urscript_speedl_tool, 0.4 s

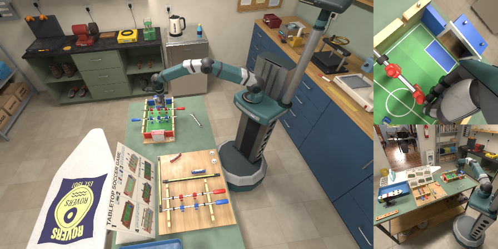R -231 967 1061, 11 79 -61, 0 61 79, 3, tips 17 36 124, 22 54 125, 5 54 125. Base. Camera 1053, -3 74 68, 100 4 0

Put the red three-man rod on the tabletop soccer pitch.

speedl(in_tool([0.001, 0.015, 0.021, 0.01, -0.01, 0.00]), a=5)
rq_move(255)
set_thumb([0.000, 0.000, 0.000])
set_index([-0.001, 0.004, 0.002])
set_middle([0.000, 0.003, -0.001])
set_base([0.000, 0.000, 0.000])
